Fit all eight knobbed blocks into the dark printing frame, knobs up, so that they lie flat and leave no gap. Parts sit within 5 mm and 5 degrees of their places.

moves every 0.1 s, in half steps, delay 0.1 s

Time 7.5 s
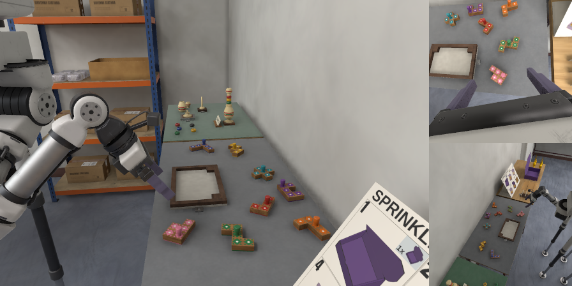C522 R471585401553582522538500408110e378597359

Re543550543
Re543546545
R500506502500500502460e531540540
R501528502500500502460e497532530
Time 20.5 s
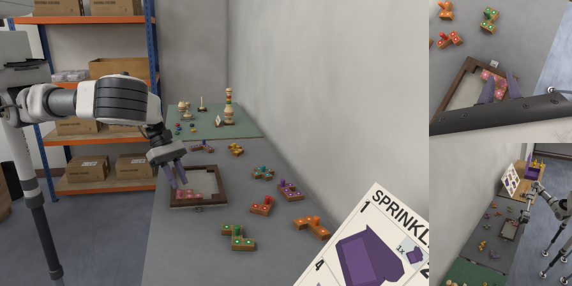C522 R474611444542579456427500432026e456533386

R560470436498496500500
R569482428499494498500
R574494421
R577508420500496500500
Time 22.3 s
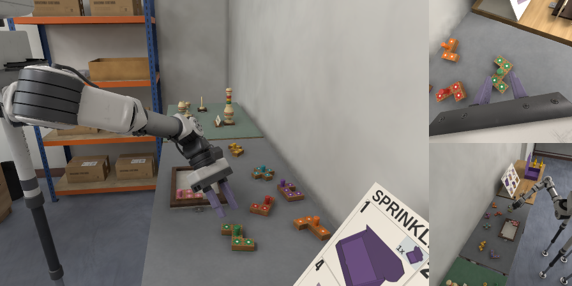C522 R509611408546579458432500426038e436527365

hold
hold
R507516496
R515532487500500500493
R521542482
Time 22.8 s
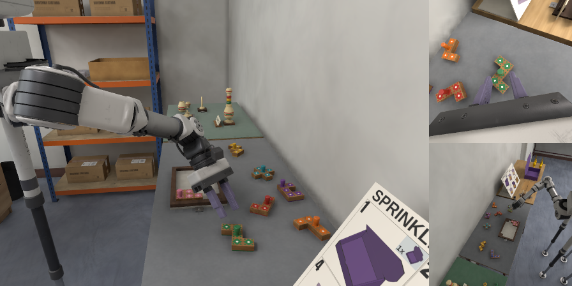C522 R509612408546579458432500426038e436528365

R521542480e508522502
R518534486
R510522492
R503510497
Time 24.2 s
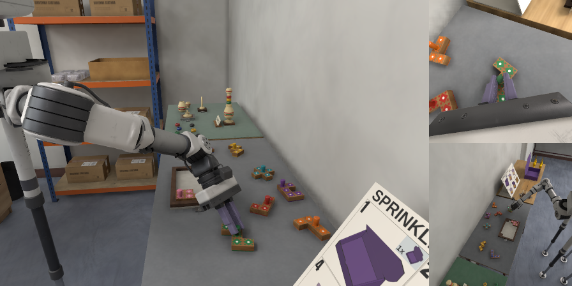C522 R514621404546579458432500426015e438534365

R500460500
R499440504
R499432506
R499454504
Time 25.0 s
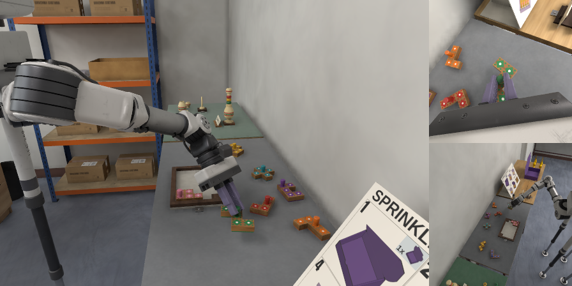C522 R514608405546579458432500426015e435526365

R486486540500476500500e494480501
R482482559500466500500e492476500
R478484575500456500500e492480500
R472490590500448500500e492486498
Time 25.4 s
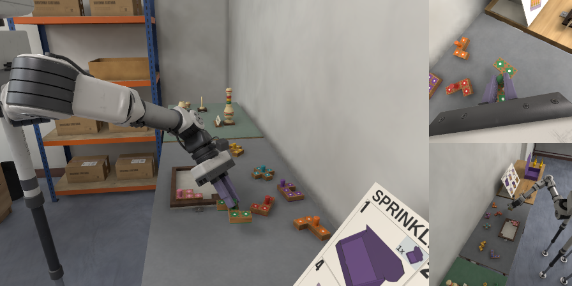C522 R511605412551579465444500417015e434523365

R468496599500444500500e498488501
R465500603500440500500e500494502
R463502602502440500500e501496502
R463500602502440500500e506494508
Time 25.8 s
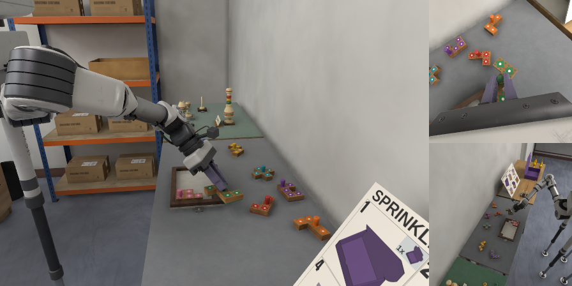C522 R505604433561578488481499402015e434520365

R463500604500440500500e512494511
R461502604500440500500e515514508
R459502603502440500500e516528504
R459500601502440500500e521514515
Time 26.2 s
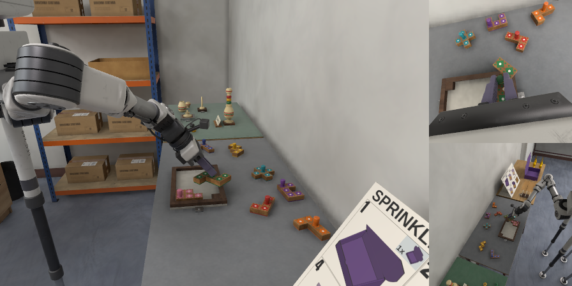C522 R497604454560578515525499403015e436520367

R459498603500440500500e528496527
R457500603500440502500e534484539
R458500599500442502500e535482543
R464502582502450500500e529502532
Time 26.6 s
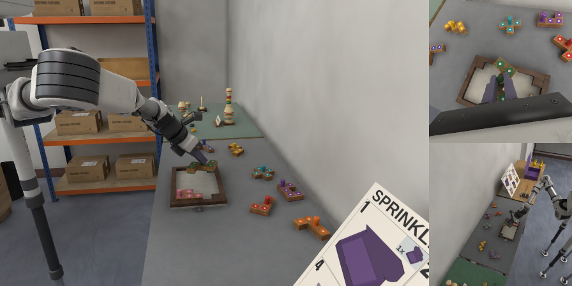C522 R488604476548578539564500423015e442521373

R470508565502462500500e527518523
R480522542500474500500e524526518
R488536524500486500500e521532515
R496540509500494500500e515536508
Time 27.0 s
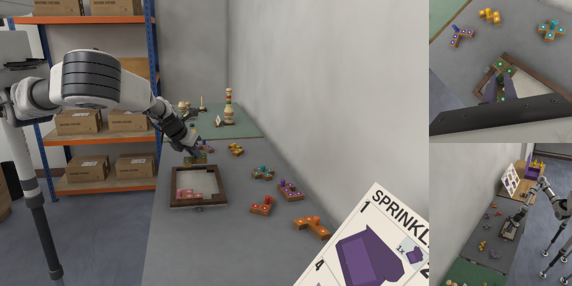C522 R481606491534578552584500445015e448523379

R500534502
R500520500
hold
hold
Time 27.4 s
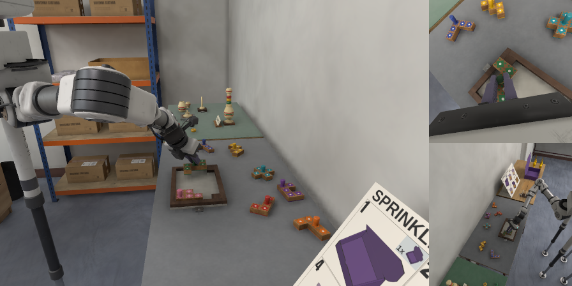C522 R481613492533578553585500447015e451530379

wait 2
R500500498
R501502496
R503506495
R503510497
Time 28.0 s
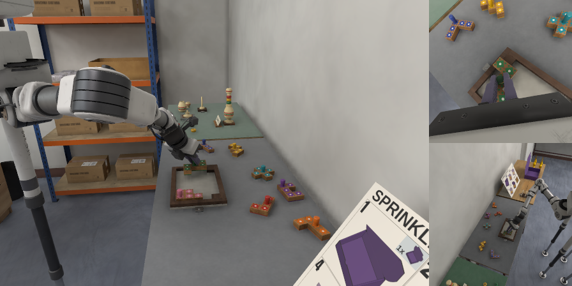C522 R481613492533578553585500447015e450530379

R500510498
R500510500
R500512500
R500512502
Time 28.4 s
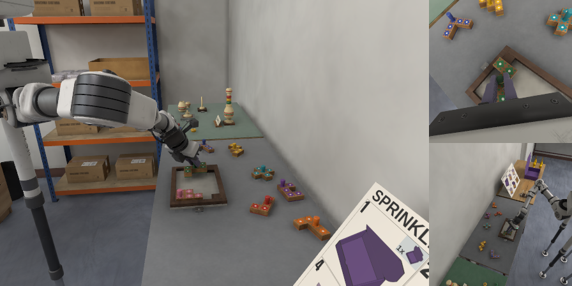C522 R481615491533578553585500447015e450532379

R498512500
R498512500
R500512500
R500508500
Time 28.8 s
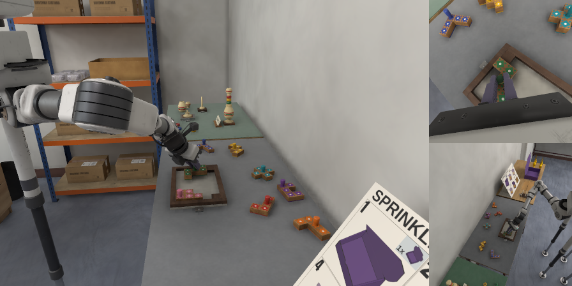C522 R481618491533578553585500447015e451535379

hold
R500502500
hold
hold
R500502500500500500511
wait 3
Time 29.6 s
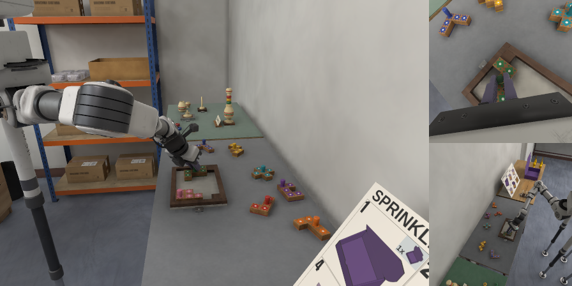C522 R481619491533578553585500447015e451536378

hold
hold
R500484500
R500460500e495454505
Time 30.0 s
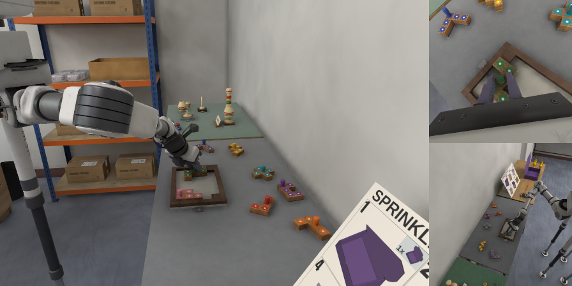C522 R481619491533578553585500447026e451536378

R502448511500506500500
R501454531500514500500
R502468554500522500512
R501474572500530500500e551528570
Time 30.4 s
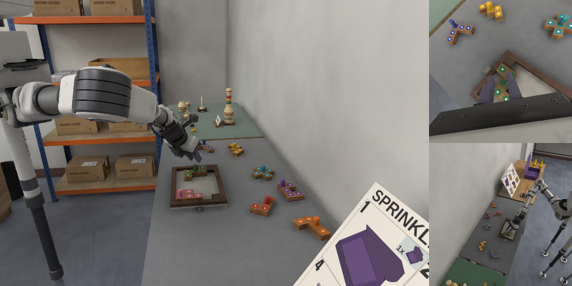C522 R481610494535578551582500443026e452530381

R502476587502538500500e561528599
R499478598502544499500e563528630
R500486605500546498500e558528654
R499494607500548498500e545526665
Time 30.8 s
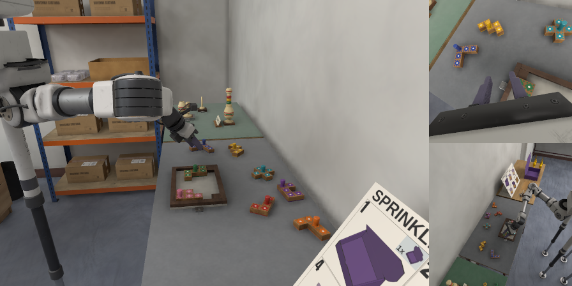C522 R481605511547578541565501424038e464536401

R498502604500548498500e528526667
R498508604500548498500e511528667
R498514604500546498500
R496518604500546498500
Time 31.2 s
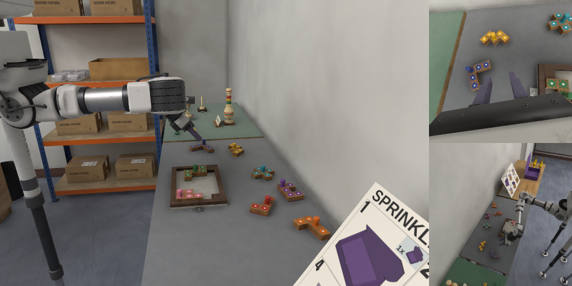C522 R481605534558578522535501406038e470541435

R495520598500544498500
R496516587500540498500
R495514571500532498500
R498510551500522498500
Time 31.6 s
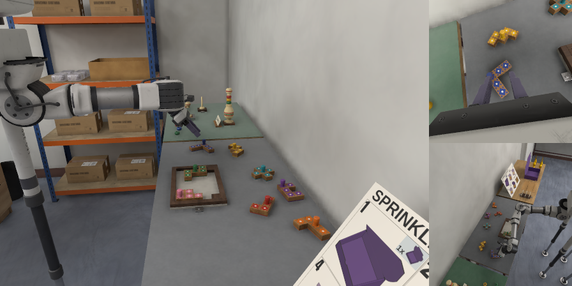C522 R480609554563578502503500400038e464548466

R499506531500514500500
R501502513
hold
hold
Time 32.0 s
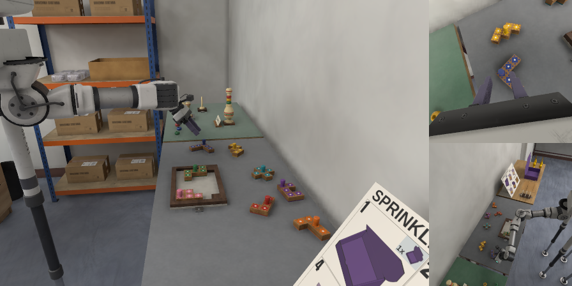C522 R480611562563578494491500400038e459550477

hold
hold
R511516498500498498500
R519534496500498498493
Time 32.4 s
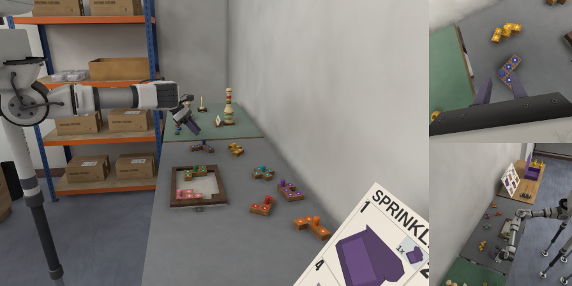C522 R480611562563578495492500400038e459550477

R528544494
R530542497
R521532497
R513522499
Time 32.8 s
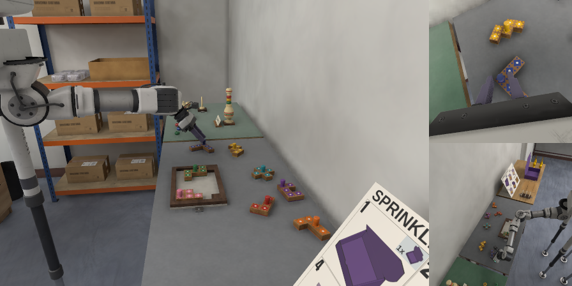C522 R486620561563577495492500400031e459554476

hold
hold
hold
R500500500500500500469
hold
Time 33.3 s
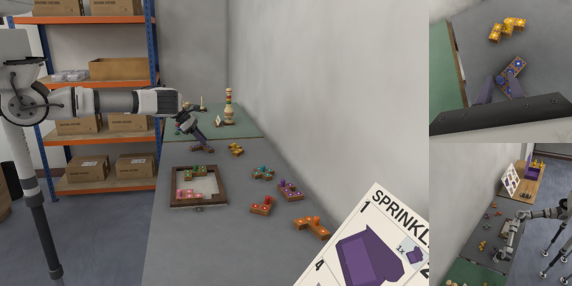C522 R487621561564577495492500400031e459555476

hold
hold
hold
hold
R500490500
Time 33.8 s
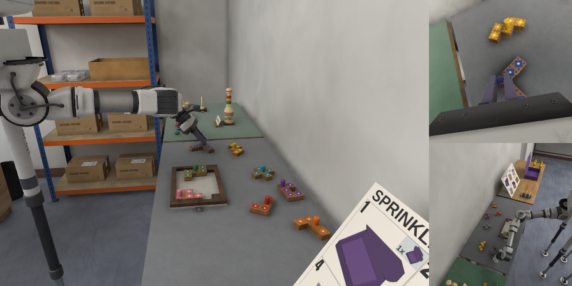C522 R487622561564577495492500400015e459555476

R500472500
R500448498
R499430496
R499438494
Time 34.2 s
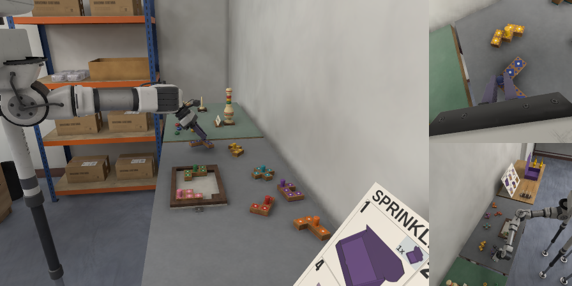C522 R487614561564577495492501400015e460553475

R501470496
hold
hold
R500500500
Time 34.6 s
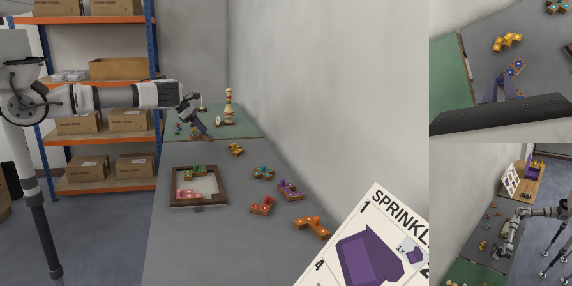C522 R487608560563577495492500400015e461548474

R498494491500496500500
R492488473500486500500
R487482452500474500500
R483480434500466500500
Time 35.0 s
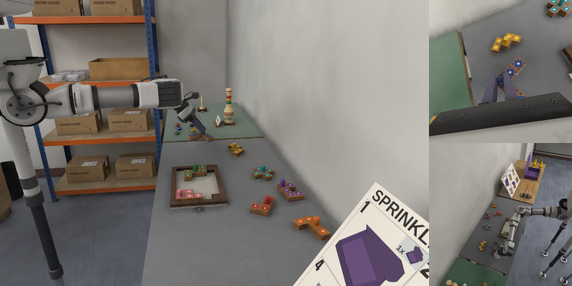C522 R486607556564577500499501400015e463547470

R480484421500458502500
R474494410500452502500
R472498403500450500500
R470500402500448500500
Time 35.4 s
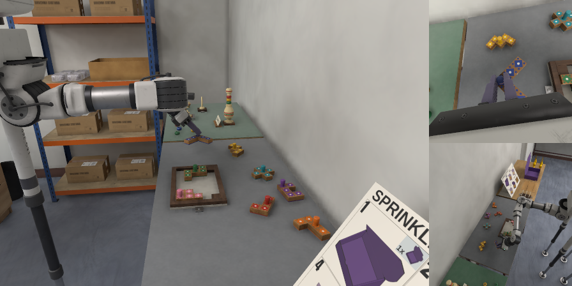C522 R481604539561577520530501405015e470543446

R468500402498446501500
R466502399498446501500e474470344
R466502399500448502500e457466344
R466500399500448502500e441462344
